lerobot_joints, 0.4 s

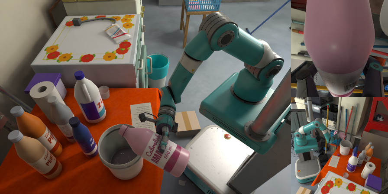R joints -63 47 110 90 90 -22, 102 522 938, -55 83 -6, 25 10 -96, 69, tips 0 -41 122, 10 42 123, -10 43 123. Torso joints 490. Camera -68 696 1462, 52 -42 -74, -68 -74 -5
{"j1.pos": -63.4, "j2.pos": 46.9, "j3.pos": 110.2, "j4.pos": 90.0, "j5.pos": 90.1, "j6.pos": -21.6, "grip.pos": 65, "thumb_x.pos": 0.0, "thumb_y.pos": -41.2, "thumb_z.pos": 122.0, "index_x.pos": 9.7, "index_y.pos": 42.1, "index_z.pos": 123.2, "middle_x.pos": -9.7, "middle_y.pos": 42.7, "middle_z.pos": 123.0, "t1.pos": 489.9}

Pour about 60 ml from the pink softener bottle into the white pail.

{"j1.pos": -60.2, "j2.pos": 41.6, "j3.pos": 115.4, "j4.pos": 90.4, "j5.pos": 86.3, "j6.pos": -36.3, "grip.pos": 52, "thumb_x.pos": 0.0, "thumb_y.pos": -14.6, "thumb_z.pos": 118.1, "index_x.pos": 9.7, "index_y.pos": 18.2, "index_z.pos": 120.3, "middle_x.pos": -9.7, "middle_y.pos": 18.7, "middle_z.pos": 120.2, "t1.pos": 490.0}
